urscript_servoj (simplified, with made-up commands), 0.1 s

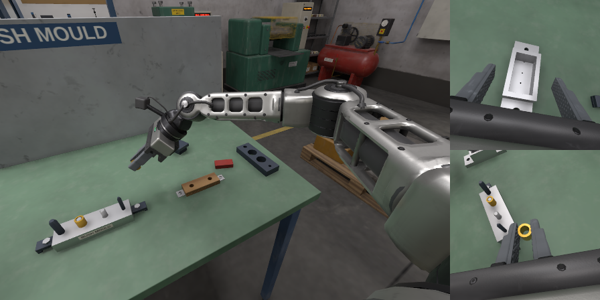R joints 87 36 -95 81 -59 41 -43, 566 -42 1004, 23 73 -64, 95 -31 0, 17. L joints 13 46 -1 107 -135 63 6, 538 362 953, 76 -11 -64, -14 -99 0, 84. Torso joints 430. Base. Camera 116 -44 1320, 70 -41 -58, -50 -86 0
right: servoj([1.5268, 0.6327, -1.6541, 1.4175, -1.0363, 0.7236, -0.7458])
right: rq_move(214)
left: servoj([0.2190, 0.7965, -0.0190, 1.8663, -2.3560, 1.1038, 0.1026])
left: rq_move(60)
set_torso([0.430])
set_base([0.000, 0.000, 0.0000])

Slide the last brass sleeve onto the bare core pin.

right: servoj([1.5221, 0.5373, -1.6473, 1.3919, -0.9887, 0.7543, -0.8230])
right: rq_move(254)
left: servoj([0.2239, 0.7991, -0.0179, 1.8699, -2.3528, 1.1115, 0.1050])
set_torso([0.427])
set_base([0.000, 0.000, 0.0001])
